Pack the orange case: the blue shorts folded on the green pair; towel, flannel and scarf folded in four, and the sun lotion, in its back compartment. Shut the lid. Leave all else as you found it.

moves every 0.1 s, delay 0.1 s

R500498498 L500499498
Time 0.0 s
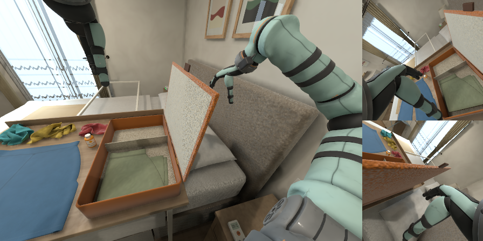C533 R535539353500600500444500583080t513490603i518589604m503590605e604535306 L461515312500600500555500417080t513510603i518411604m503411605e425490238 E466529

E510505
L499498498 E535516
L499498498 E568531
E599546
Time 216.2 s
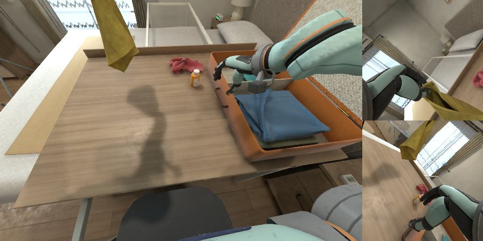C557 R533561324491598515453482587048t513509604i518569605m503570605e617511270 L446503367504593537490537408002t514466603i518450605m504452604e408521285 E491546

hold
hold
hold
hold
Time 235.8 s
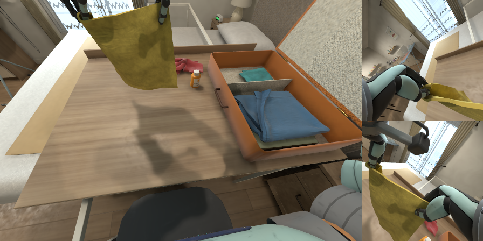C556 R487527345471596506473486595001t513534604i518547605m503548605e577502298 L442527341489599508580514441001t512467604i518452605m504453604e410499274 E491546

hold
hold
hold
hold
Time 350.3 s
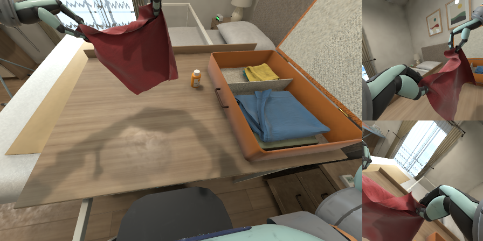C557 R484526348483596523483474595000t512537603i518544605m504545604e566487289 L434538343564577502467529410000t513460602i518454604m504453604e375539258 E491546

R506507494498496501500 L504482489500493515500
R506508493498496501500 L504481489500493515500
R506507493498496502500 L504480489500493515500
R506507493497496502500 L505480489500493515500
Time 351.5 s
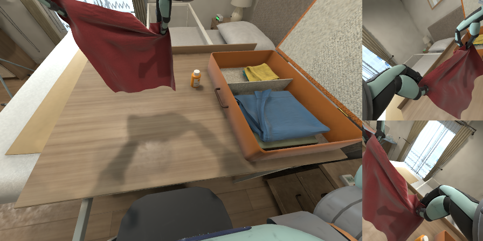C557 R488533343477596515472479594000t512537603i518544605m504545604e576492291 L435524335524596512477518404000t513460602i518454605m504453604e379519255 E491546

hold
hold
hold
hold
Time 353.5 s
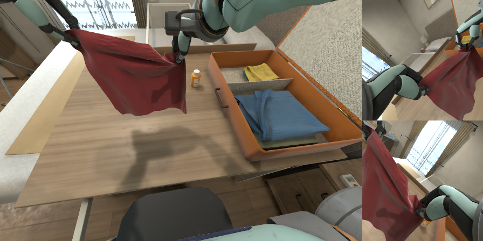C556 R499544324478597511472483595000t512537603i518544605m504545604e587491285 L447532317523597511477516404000t513460602i518454605m504453604e375518247 E491546

R513525492498500499500 L513520492498501500500
R512526497497500499500 L512523497
R510526504497500499500 L509524504498500501500
R507526510497500499500 L506524509497500501500
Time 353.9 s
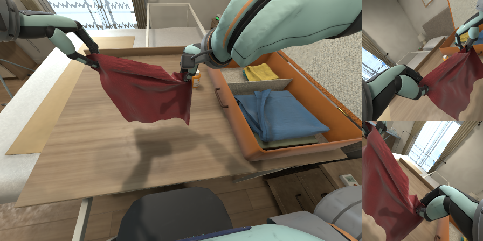C556 R504555322479597508472486595000t512537603i518544605m504545604e591495286 L452542314523597508477514404000t513460602i518454605m504453604e375520249 E491546

R503525513498500499500 L503524513498500501500
R500524515499500499500 L500523516499499501500
R498521518499500499500e490510514 L498520518499499501500
R498519521500500498500 L497518520500499501500
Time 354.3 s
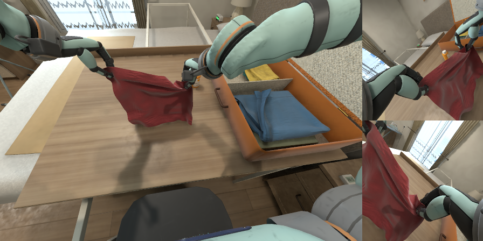C557 R505568329481598504472490596000t512537603i518544605m504545604e589502293 L453554322521598505478510403000t513460602i518454605m504453604e377525256 E491546

R497517523 L497517522500498502500
R497517523500500499500 L497516523
R497516524500500499500 L497516524500499501500
R497516524500500499500 L497516523501499501500e507510514
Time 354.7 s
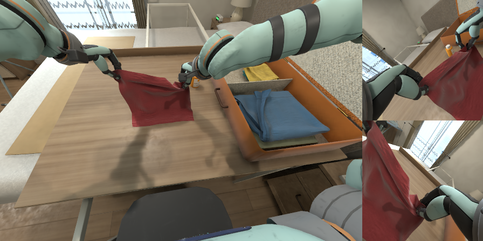C556 R503576340483598504472491596000t512537603i518544605m504545604e585507298 L451562333520598504479508403000t513460602i518454605m504453604e379530262 E491546

R497516523501501499500 L497517522501498501500e507509513
R497516522503501499500 L497517522502498501500
R497516522503501499500 L497517522503499500500
R497517522503502499500 L496518521503499500500
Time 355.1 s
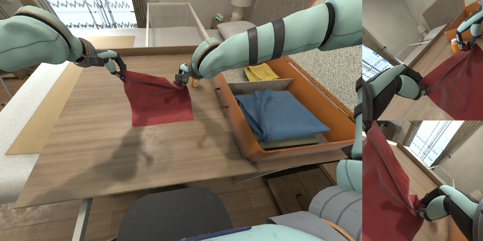C557 R502583349485599506472490596000t512537603i518544605m504545604e581511302 L450570341518598506481510402000t513460602i518454605m504453604e381533266 E491546

R497516522503502499500 L496518521503498500500
R497516521503502500500 L497517520
R498512516503501500500e488513507 L498513516502499499500
R499507511e490508505 L498509511
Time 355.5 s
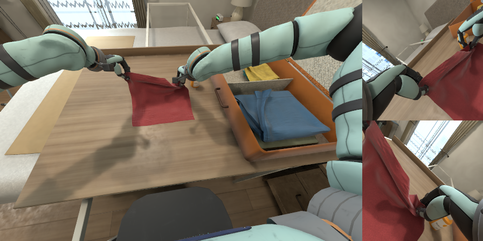C557 R500591359486599510475487596000t512537603i518544605m504545604e575519307 L448578351519598509483513402000t513460602i518454605m504453604e384540270 E491546

R500502505
L500498500
hold
hold
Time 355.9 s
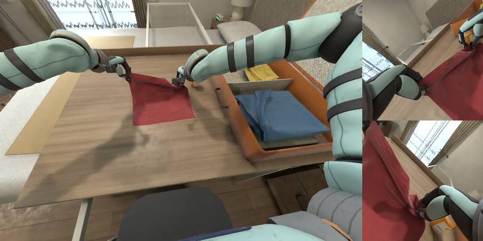C557 R500593361486598510475486596000t512537603i518544605m504545604e575520308 L448580353519598510483513402000t513460602i518454605m504453604e385542271 E491546

hold
hold
R500498500
R499498500 L500498498
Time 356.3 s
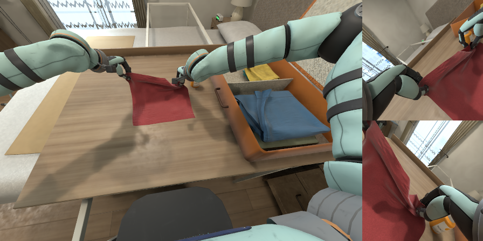C557 R500593361486598510475486596000t512537603i518544605m504545604e575520307 L448580353519598510483513402000t513460602i518454605m504453604e385542271 E491546

hold
L500498499
hold
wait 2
R502499496502501500500 L501499493502500500500
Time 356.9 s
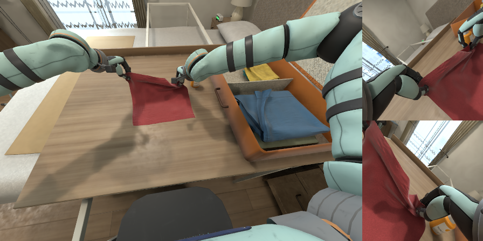C557 R500592361486598510475486596000t512537603i518544605m504545604e574520308 L448580353519598510483513402000t513460602i518454605m504453604e385541271 E491546

R503500492503501501500 L503501487503500500500
R503501489504500501500 L504502482504500499500
R504502487505500501500 L505503479505500499500
R504502487506500501500 L505505478506500499500
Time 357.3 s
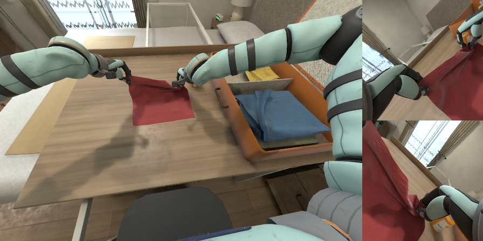C557 R500593358485598514476482595000t512537603i518544605m504545604e576521307 L449581349520597514484518403000t513460602i518454605m504454604e382542268 E491546

R504502487506500501500 L504506477506500499500
R504503487505500501500 L504506478505500499500
R504503488504500502500 L504507479504500499500
R504503488504500502500 L505509479504500499500
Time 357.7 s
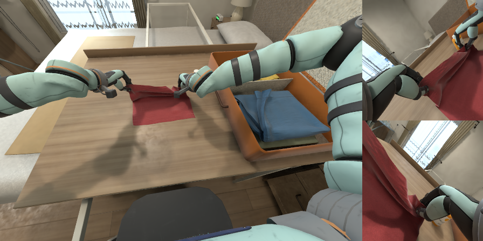C557 R502595353483596524476473593000t512537603i518544604m504545604e581525307 L451584339521595524484527405000t513461602i518454605m504454604e377547261 E491546

R503503488504500501500e501506501 L504510479504500500500
R503503488505500501500e500505501 L504511480504500500500
R503503488504500501500 L504511481504500499500
R504504488503500501500 L504512481504500499500
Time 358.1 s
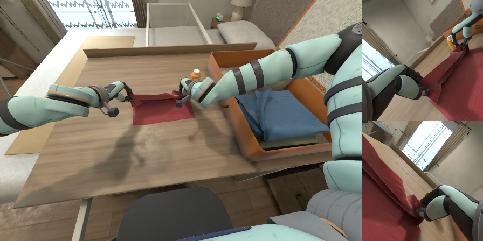C557 R503596348481594530477466591000t512537603i518544604m504545604e582527307 L452589331522593530485534407000t513461602i518454605m504454604e375552257 E491546

R504504489503500501500 L504514482504500499500
R503504490504500501500 L503514483503501500500
R503504490504500500500 L503514484503501500500
R503503491502500500500 L503512488
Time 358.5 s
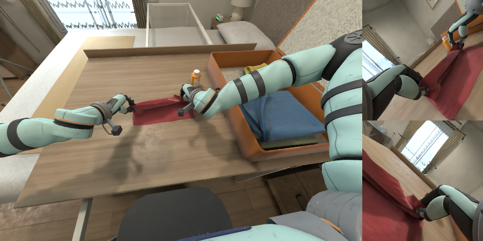C557 R504599344480592535477461589000t512537603i518544604m504545604e584531308 L454596323523591535485539409000t513461602i518454604m504454604e373559253 E491546

R502501494501500501500 L502508492501500500500e500507497
R501500497 L501503495501500500500e500502499
hold
hold
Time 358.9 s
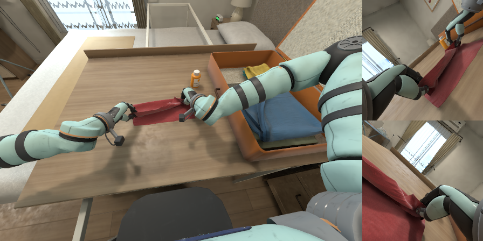C556 R505600342479591536478460589000t512537603i518544604m504545604e584532308 L454599321523590537485541410000t513461602i518454604m504454604e373561252 E491546

hold
R501499499
Lm500503499
R501499498499500499500t501507497i499495498m500498499 L500499499498500500500t501495498i499506498m500502499
R501499498497500499500t501498500i500501500m500502500 L500500498497500500500t500504501i499500500m500498500
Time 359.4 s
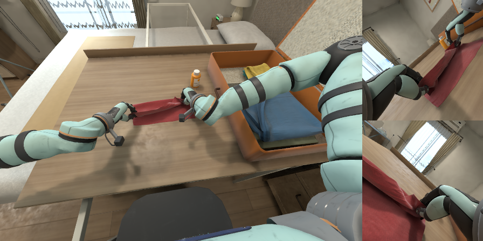C557 R505600342480591536478460589000t512537603i518544604m504545604e584532308 L454599321523590536485540410000t513461602i518454605m504454604e373560252 E491546

R502499497495500499500t500493502i500505501m500505501 L500500497495501501500t500510502i499497501m500496501
R502499497494500498500t500492502i500506501 L500499496493502502500t500510502i499497500
R501499496493500498500t500490502i500507501m500506501 L501499496493502501500t500511502i500495500m500495501
R501499495493500498500t500496500i500503500m500503500 L500500496493501501500t500505501i500497500m500497500
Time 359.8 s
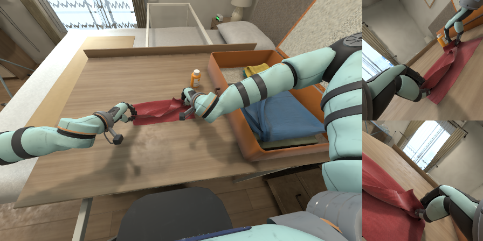C557 R505600341482594529477468592007t512530604i518549605m504549605e584529307 L454600319523593528483532407007t513470604i517451605m504450605e373557253 E491546

R502498495493500498500t500494500i500505500m500505500e497491499 L500499496493501502500t500505500i500495500m500495500
R502498496493499498500t500499500i500501500m500501500e498489498 L500498497493502502500t500501500i500498500m500498500
R502498496492499498500t500494500i500506500m500506500 L500498497492502502500t500505500i500494500m500495500
R502497495492499498500t500498500i500502500m500502500 L500498496492502503500t500502500i500498500m500498500
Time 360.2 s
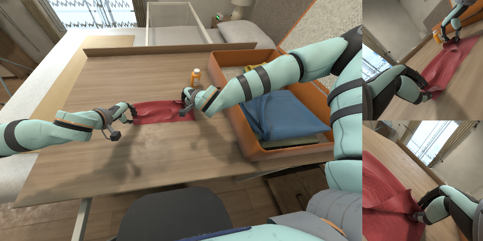C557 R506600339484597518475478594016t512525605i518554606m504554605e584525306 L454600318521596517480521404017t513475605i517446605m504446605e374552255 E491546

R502499494492499498500t500493500i500507500m500506500 L500499495492502503500t500507500i500494500m500494500
R501498495492499498500t500498500i500502500m500502500 L500498496492501503500t500502500i500498500m500498500
R501499495492499498500t500493500i500506500m500506500 L500498496492501503500t500507500i500494500m500494500
R502498495492499498500t500498500i500501500m500501500 L500498495492502503500t500502500i500498500m500498500
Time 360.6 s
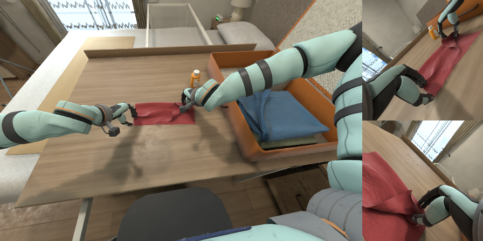C556 R507601337488599506473491596026t512520605i518559606m504559605e583522306 L453601316517598505477508403026t512480605i518441605m504441605e375549258 E491546

R502498494492499497500t500494500i500506500m500506500 L500498495492502503500t500507500i500494500m500494500
R502498494492499497500t500498500i500502500m500502500 L500498495492502503500t500502500i500498500m500498500
R501498495493500498500t500494500i500506500m500506500 L500498496494502503500t500506500i500495500m500494500
R501498497496500499500 L500498497496501502500m500496500
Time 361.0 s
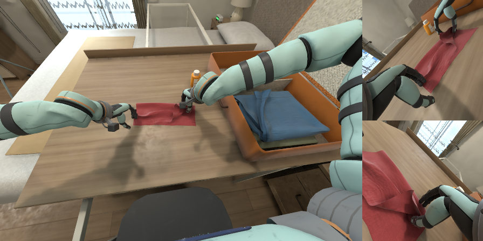C556 R507601335491599493472504596036t512515605i518564606m504564605e582519305 L453601314513599492474496404036t512485605i518436605m504436605e376546260 E491546

R501499498498500500500 Li500497500
L501499499499500500500
L501499499
R500498499
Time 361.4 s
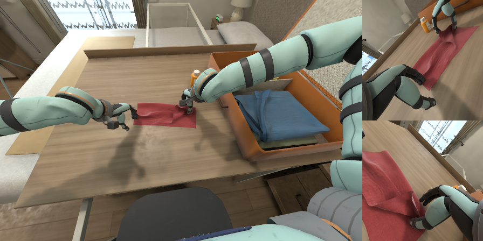C556 R507601334492599490472507596043t512511605i518567606m504568605e582519305 L453601314511599489473493404044t512489605i518433605m504432605e376545261 E491546

Rt501503500i500497500m500497500
R501496498497500498500t501506500m500498500
R502494497493501496500t500503500m500498500e492490499
R502494497492502496500t500501500e490489499
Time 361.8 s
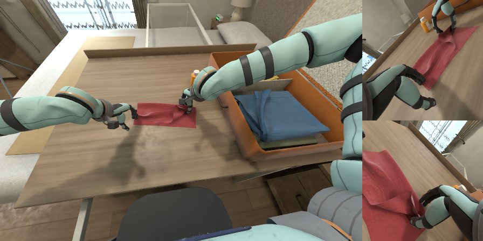C556 R508600334494599487473511596038t513515605i518565606m504566605e582518305 L453601314511599489473493404044t512489605i518433605m504432605e376545261 E491546

R502496497492502496500t500507499i500495499m500497499e492493500
R501498497492501496500t501513498i500491499m500495499e491495501
R501501496491501495500t500503500i500496500m500495500
R501506496491502495500t500501500i500498500m500499500
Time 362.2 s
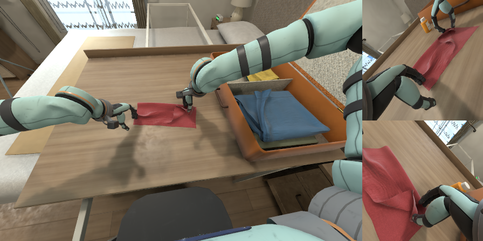C557 R508599332499597475476524594024t513523604i518559605m504562605e578513304 L453600313511599489473493404044t512489605i518433605m504432605e376545261 E491546

R501509497493502496500t499496501i500501501m500499501
R501506498496501497500i500501500
Rm500499500
hold
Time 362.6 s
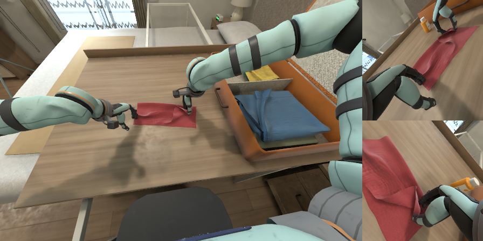C557 R509602331504594466480534592027t513520604i518559605m504560606e574514306 L453600313511599489473493404044t512489605i518433605m504432605e376545260 E491546

Rt500499500
hold
Rt500497500i500503500m500502500
R500498499499500500500t500497500m500503500
R501497497497500500500
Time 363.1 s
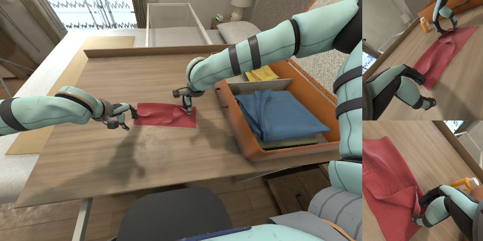C557 R509602331504594466480534592029t512519605i518560605m504560605e574514306 L453600313511599489473493404044t512489605i518433605m504432605e376545260 E491546

R501497496497500499500t500495500i500504500m500504500
R501497497497500499500t500497500i500502500m500502500
R501497497497500499500t500494500i500506500m500505500
R501497497497500500500t500498500i500502500m500502500
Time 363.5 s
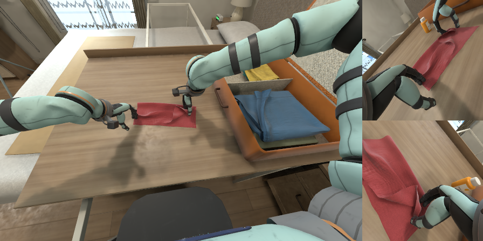C557 R509601330505592461480539590038t512514605i518565605m504565605e574514306 L453600313511599489473493404044t512489605i518433605m504432605e376545260 E491546

R501497497497500500500t500494500i500506500m500506500
R502497497497500499500t500498500i500502500m500502500
R501496496497500499500t500493500i500506500m500507500
R500496496497500499500t501498500i500502500m500502500
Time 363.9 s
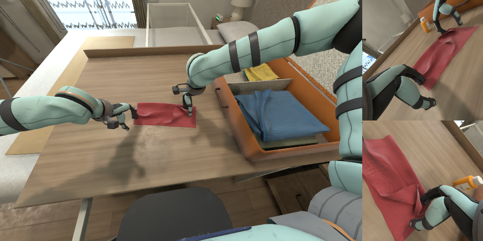C557 R509600329506590458480543588047t512510605i518569605m504569605e574514306 L453600313511599489473493404044t512489605i518433605m504432605e376545260 E491546

R501496497497500499500t501493500i500506500m500506500
R501497497497500500500t500498500i500502500m500502500
R501497497497500500500t500493500i500507500m500507500
R501496498497500499500t500494500i500506500m500506500
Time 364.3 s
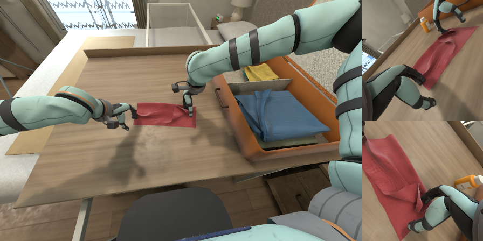C557 R509599328507588453481547586058t513504605i518575605m503575605e574514306 L453600313511599489473493404044t512489605i518433605m504432605e376545260 E491546

Rm500505500
R501498498499500500500
hold
R501499499
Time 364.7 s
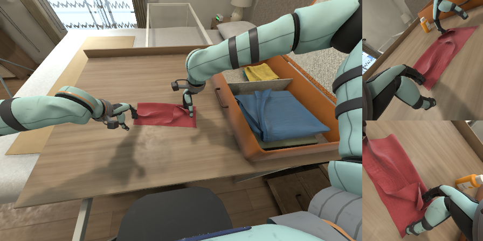C557 R510599327507587451481550585069t513498605i518580605m503580605e574514306 L453600313511599489473493404044t512489605i518433605m504432605e376545260 E491546

hold
Rt500501500i500499500m500499500
R500496499502502500500t500504500i500497500m500498500
R500493500504504501500t500501500i500498500
R500490501505505501500m500499500
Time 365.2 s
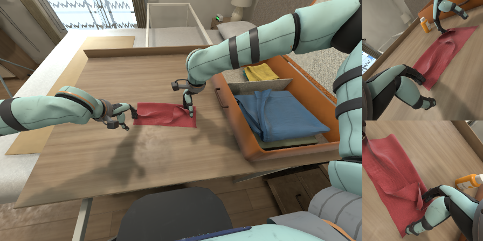C557 R509598327506588452483548586065t513500605i518578605m503579605e574513305 L453600313511599489473493404044t512489605i518433605m504432605e376545260 E491546

R500489501506507501500t500505500i500496500m500498500
R499491501507507501500t500501500i500498500m500498500
R498494502508508501500t500504500i500495500m500495500
R497496502509509500500t500504500i500495500m500495500
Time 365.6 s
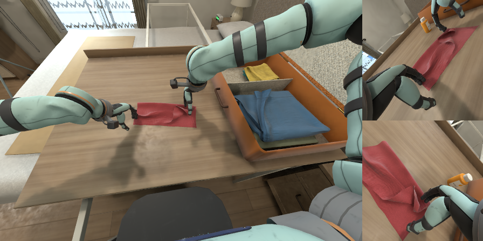C557 R509595329501591459490541591061t513503605i518576605m503577605e574510304 L453600313511599489473493404044t512489605i518433605m504432605e376545260 E491546

R497497503509511499500i500495500m500495500
R495498503510512498500t500503500i500495500m500495500
R494498503510512498500t500503500i500495500m500495500
R493498502510512499500t500503500i500495500m500495500
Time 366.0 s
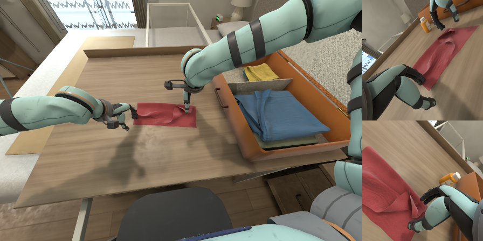C557 R507594331497596472505528596052t513506605i518570605m504571605e568505303 L453600313511599489473493404044t512489605i518433605m504432605e376545260 E491546

R493499502510512499500t500506500i500495500m500495500
R493499503510512499500t500504500i500496500m500495500
R494499503510512499500t500504500i500495500m500495500
R494500502509512498500t500504500i500497500m500496500
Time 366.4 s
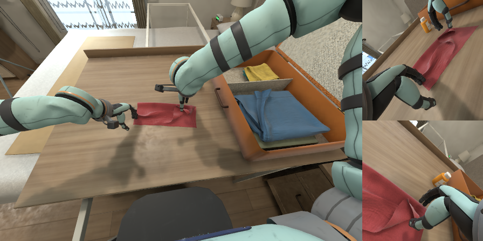C557 R504594333495599488523513596041t513511605i518564605m504565605e558502302 L453600313511599489473493404044t512489605i518433605m504432605e376545261 E491546

R495503501509512497500t500505500i500497500m500496500
R496508501508511498500t500505500
R498512500506509498500t500502500m500499500
R500512499503505498500t500506499i500496499m500498499
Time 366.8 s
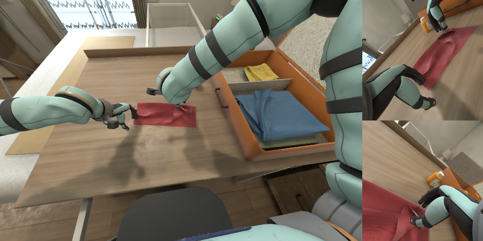C556 R501596334497600502540500591031t513516605i518560605m504560605e546501300 L453600313511599489473493404044t512489605i518433605m504432605e377545261 E491546

R501509499t500502500i499500500m499500500
R501505499i500501500m500501500
Rm500501500
hold
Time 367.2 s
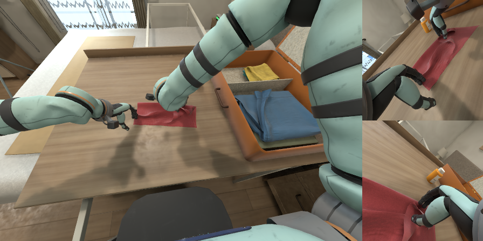C557 R501601334499600504544497590028t513519605i517559605m503560605e541504301 L453600313511599489473493404044t512489605i518433605m504432605e377545260 E491546

R501498499
hold
Rt500503499i500498500m500498500
Rt500505499i500499500m500499500
Rt500508498i500496499m500499499
Rt499500500i500500501m500501500
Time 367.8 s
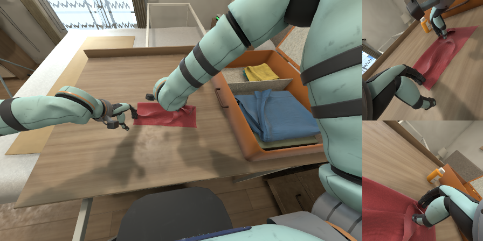C557 R501601334499600504544497590024t513522604i518558605m503559605e541504301 L453600313511599489473493404044t512489605i518433605m504432605e377545260 E491546

Rt500502500i500498500m500499500
R501499500t500498501i500500501m500499501
Rt500500501i500497500m500496501
Rt500501500i500497499m500500501
Rt500501500i500497500m500498500
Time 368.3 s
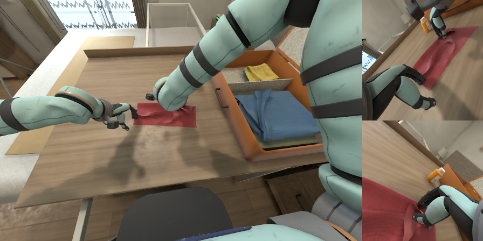C557 R501601335499600504544497590019t513524604i518554605m503557606e541504301 L453600313511599489473493404044t512489605i518433605m504432605e377545260 E491546

Ri500499500
Rt500504499i500497499m500497499
Rt500501500i500499500m500497500
R501498500t500501500i500499500m500499500
Rt500504499i500497499m500499499
Rt500499500i500499500m500499500
